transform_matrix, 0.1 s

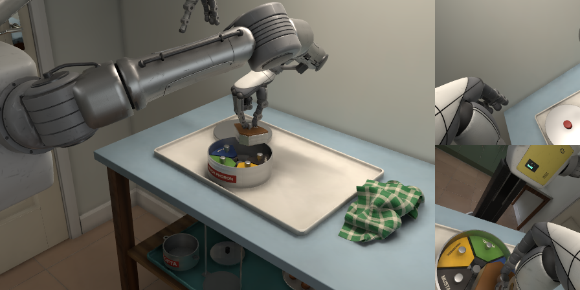R 622 -241 129, 0 0 -100, -86 51 1, 4, tips 16 35 135, 18 61 136, 7 49 68, -12 46 60. L 668 -36 344, 0 0 -100, -100 0 0, 104, tips 9 10 133, 25 -112 135, 6 -113 135, -11 -113 131. Base. Camera -308 -891 669, 68 55 -47, 63 -78 1
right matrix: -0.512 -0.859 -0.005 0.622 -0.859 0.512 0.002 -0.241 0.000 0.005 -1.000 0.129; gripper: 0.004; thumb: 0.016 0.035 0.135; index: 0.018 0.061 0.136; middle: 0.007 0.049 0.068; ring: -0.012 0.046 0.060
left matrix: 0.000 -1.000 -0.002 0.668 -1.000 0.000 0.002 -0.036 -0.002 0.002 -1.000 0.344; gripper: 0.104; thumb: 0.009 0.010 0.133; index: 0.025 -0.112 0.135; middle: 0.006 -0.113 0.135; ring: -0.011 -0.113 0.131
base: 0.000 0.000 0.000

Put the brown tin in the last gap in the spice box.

right matrix: -0.534 -0.845 -0.017 0.622 -0.845 0.535 0.000 -0.241 0.009 0.015 -1.000 0.124; gripper: 0.000; thumb: 0.017 0.047 0.131; index: 0.019 0.050 0.132; middle: 0.007 0.048 0.068
left matrix: 0.000 -1.000 -0.003 0.668 -1.000 0.000 0.003 -0.036 -0.003 0.003 -1.000 0.344
